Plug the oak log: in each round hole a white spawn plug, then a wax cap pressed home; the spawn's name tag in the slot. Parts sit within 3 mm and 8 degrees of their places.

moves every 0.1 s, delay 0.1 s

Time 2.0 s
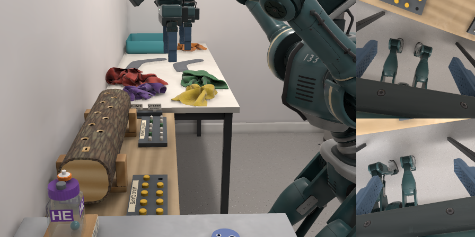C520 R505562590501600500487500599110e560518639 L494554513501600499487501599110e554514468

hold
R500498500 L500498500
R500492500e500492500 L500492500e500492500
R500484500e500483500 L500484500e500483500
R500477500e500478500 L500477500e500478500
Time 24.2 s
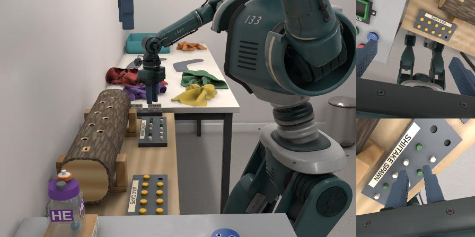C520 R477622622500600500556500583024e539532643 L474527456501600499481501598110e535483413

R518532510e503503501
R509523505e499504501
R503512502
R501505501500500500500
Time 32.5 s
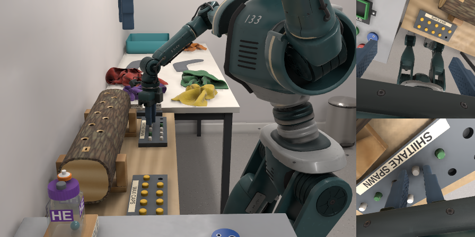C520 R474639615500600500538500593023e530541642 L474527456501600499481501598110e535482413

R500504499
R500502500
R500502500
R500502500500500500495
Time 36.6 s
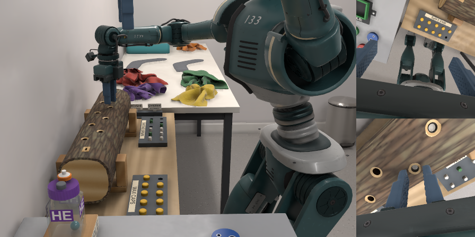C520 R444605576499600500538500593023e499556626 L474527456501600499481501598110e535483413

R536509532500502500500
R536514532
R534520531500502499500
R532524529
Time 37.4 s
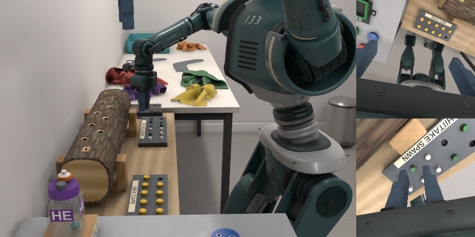C520 R470621600500600500543500590023e528542641 L474527456501600499481501598110e535483413

R510535510500502500500
R504524504
R501512501
hold
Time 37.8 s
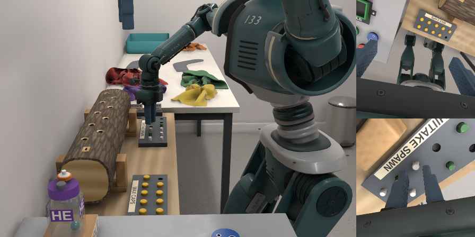C520 R474634604500600500544500590023e528542641 L474527456501600499481501598110e535483413

R500500500
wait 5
R499500499
hold
hold
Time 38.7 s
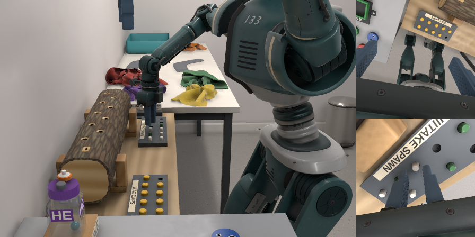C520 R474635604500600500544500590023e528543641 L474527456501600499481501598110e535483413

hold
R500509501
R500517501
R500516501
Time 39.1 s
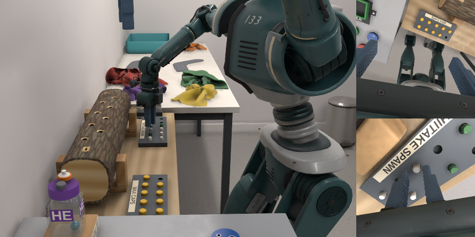C520 R474637604500600500544500590023e528543641 L474527456501600499481501598110e535483413

R499509500500500500485
R500505500
hold
R501502500
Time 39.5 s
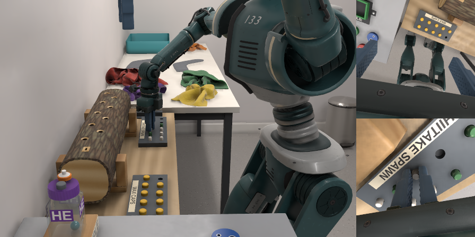C520 R474641604500600500544500590011e526546640 L474527456501600499481501598110e535483413

R501502500500500500495
R501502500500500500495
R501500500
R501491500
R499479499
R496463496
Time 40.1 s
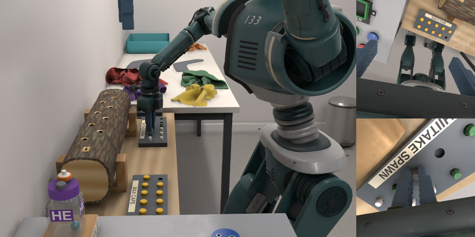C520 R474639604500600500544500590011e527545641 L474527456501600499481501598110e535483413

R491452491
R485451484
R480455478
R475461472
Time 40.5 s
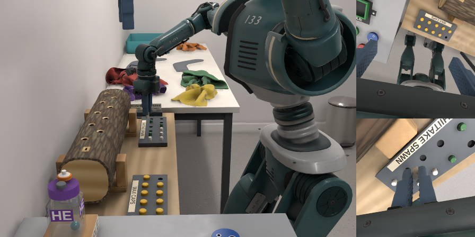C520 R470622600500600500544500590011e528541641 L474527456501600499481501598110e535483413

R471465469
R468471466e459518483
R466476463e455516478
R464481462
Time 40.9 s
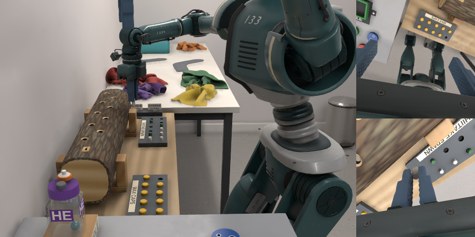C520 R459607587500600500544500590011e516549636 L474527456501600499481501598110e535483413

R464487461
R463491460
R464495461
R471498469
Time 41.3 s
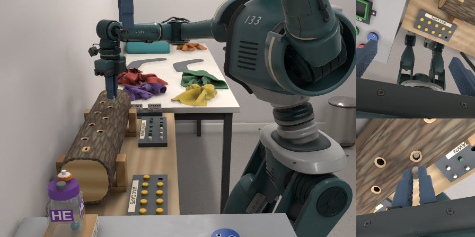C520 R444600571500600500544500590011e496555623 L474527456501600499481501598110e535483413

R481500480
R491500491
R497500497
hold
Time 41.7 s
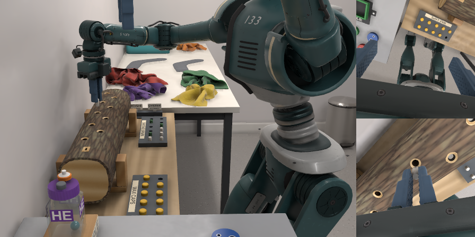C520 R435600561500600500544500590011e487556614 L474527456501600499481501598110e535483413

hold
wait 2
R500500501
hold
hold
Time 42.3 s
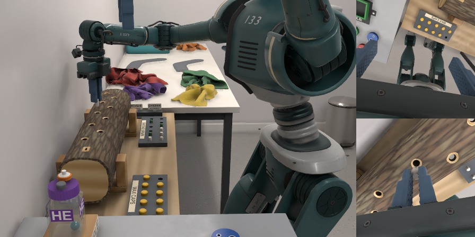C520 R435600561500600500544500590011e487556614 L474527456501600499481501598110e535483413

hold
R501508500
R501516500
R500520501
R500518501
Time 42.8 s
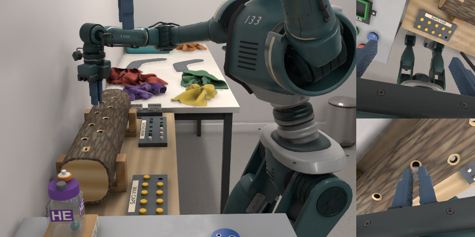C520 R435603561500600500544500590011e488558614 L474527456501600499481501598110e535483413

R500512500
R500507500500500500510
R500503500500500500507
hold
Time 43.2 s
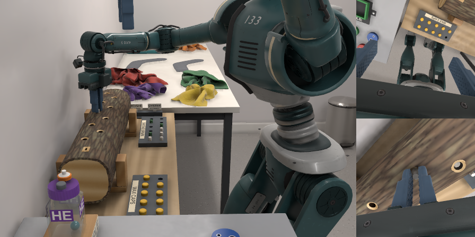C520 R435609561500600500544500590012e488559614 L474527456501600499481501598110e535483413

hold
hold
hold
R500490500
R503482502500500500505
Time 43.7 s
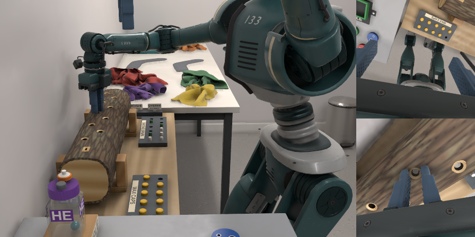C520 R435609562500600500544500590018e488560614 L474527456501600499481501598110e535483413

R517485515500501500500
R533496529500503500500
R542503537500503500500
R543506537500503500500
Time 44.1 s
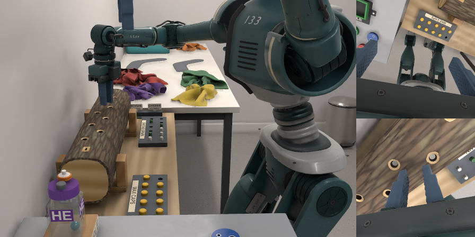C520 R444604569499600500546500589023e494557621 L474527456501600499481501598110e535483413

R542512535500503499500
R541517535500503499500
R540521534500503499500
R538524533500503500500
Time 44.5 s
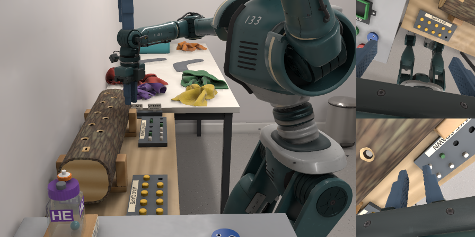C520 R462609585500600500550500587023e513550635 L474527456501600499481501598110e535483413

R536529532500503500500
R534532530500503500500
R532536528500503499500
R528538525
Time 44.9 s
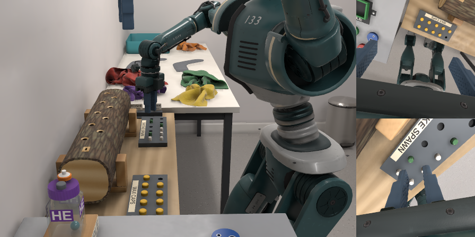C520 R477622598500600500554500584023e530540642 L474527456501600499481501598110e535483413

R520533518500502500500
R511524510
R504513503500501500500
hold
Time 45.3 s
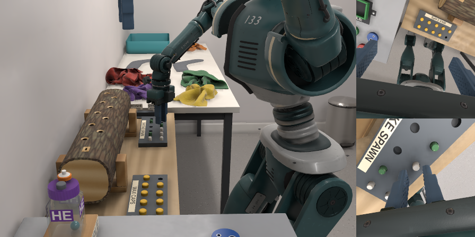C520 R484634604500600500556500583023e534537642 L474527456501600499481501598110e535483413

R500500500
hold
R500501500
R500509500
R500517500
R500515500
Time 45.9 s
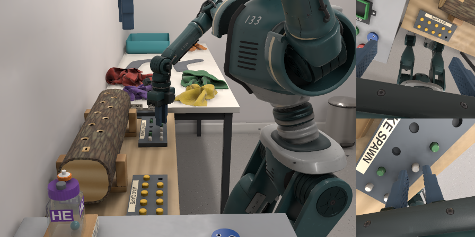C520 R484636604500600500556500583023e533538642 L474527456501600499481501598110e535483413

R499509500500500500485
R500504500
R500503499
hold
